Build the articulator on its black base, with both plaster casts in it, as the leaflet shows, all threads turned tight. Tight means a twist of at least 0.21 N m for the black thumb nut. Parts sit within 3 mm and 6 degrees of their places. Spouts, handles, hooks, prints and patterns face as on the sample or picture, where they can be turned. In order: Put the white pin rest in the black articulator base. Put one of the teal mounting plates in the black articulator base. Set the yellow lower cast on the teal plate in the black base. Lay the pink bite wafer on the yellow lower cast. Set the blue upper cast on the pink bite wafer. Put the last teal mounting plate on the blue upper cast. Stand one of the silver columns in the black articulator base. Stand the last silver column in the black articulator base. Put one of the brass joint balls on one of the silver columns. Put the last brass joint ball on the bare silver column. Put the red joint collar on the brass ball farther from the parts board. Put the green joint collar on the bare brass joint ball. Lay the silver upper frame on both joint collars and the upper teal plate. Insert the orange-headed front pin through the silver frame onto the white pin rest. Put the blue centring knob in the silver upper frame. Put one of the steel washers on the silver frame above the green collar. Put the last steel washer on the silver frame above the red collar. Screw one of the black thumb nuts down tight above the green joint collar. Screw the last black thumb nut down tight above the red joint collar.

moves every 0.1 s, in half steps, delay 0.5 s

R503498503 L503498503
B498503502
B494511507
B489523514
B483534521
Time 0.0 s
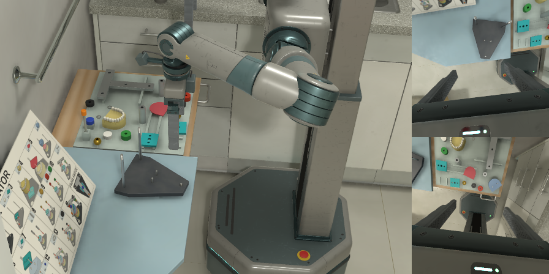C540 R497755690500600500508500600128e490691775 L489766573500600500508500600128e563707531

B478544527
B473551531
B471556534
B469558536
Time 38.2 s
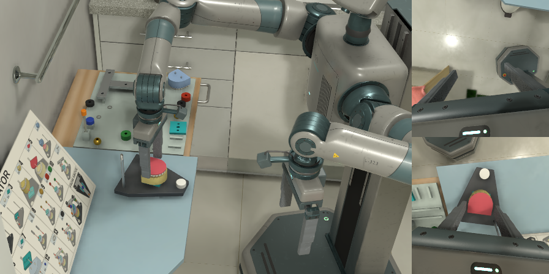C540 R472811586500600500468500405075e488731670 L556766492500600500482500598128e638707471

R518484636500468500505
R519490637501468498500e515490631
R521494636501468498500
R522496637501468498500
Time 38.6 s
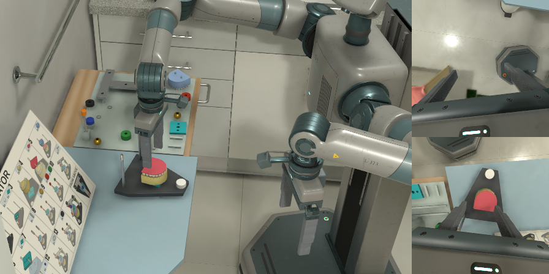C540 R473804592500600500471500404075e488727674 L556767492500600500482500598128e638707471

R522500637501468498500
R521500639501468498500
R519502637501468498500
R519504637500466500500
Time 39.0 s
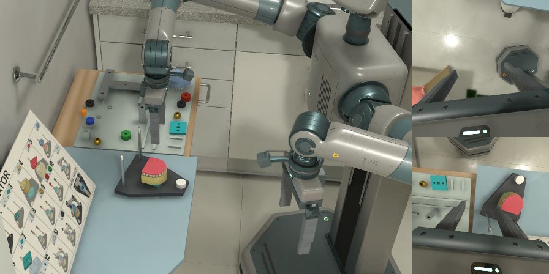C540 R476802615500600499488499401080e489725696 L555766492500600500482500598128e638707470

R521506636500466500500e559520622
R521510636500468500500e566522620
R521510636501468498500e571522614
R519512637503468500500
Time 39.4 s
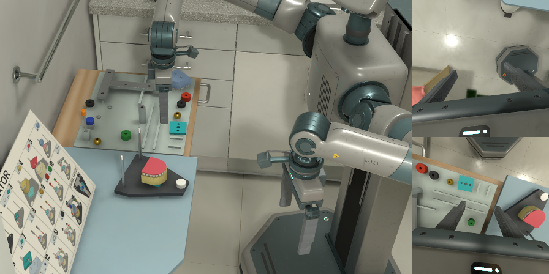C540 R479802638500600499508499400080e494726719 L556766492500600500482500598128e638708470

R519514637503468500500
R521518636503468500500
R520520633501468498500
R519524632500468500500
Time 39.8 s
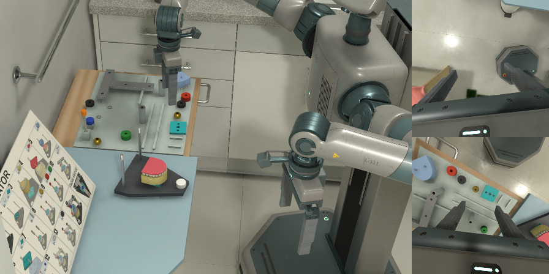C540 R482803661500600499527499404080e504729741 L556766492500600500482500598128e638708470

R519530629500470500500
R518536615500472500500e589534565
R515538594502476501500e572528548
R509536563502482501500e548520530
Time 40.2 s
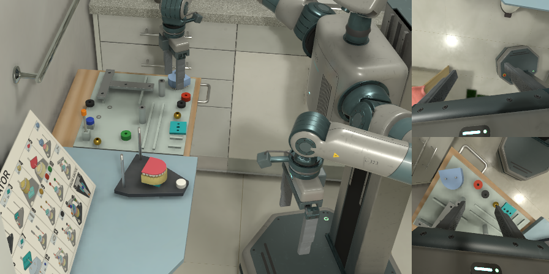C540 R485806684500600500545500411080e518735759 L556766492500600500482500598128e637708470

R507530538503490500500e525514516
R504520517
hold
hold
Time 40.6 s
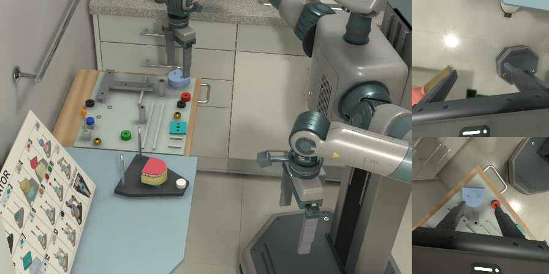C540 R488811705500600499560499420080e535742774 L556766492500600500482500598128e637708470

hold
hold
hold
hold
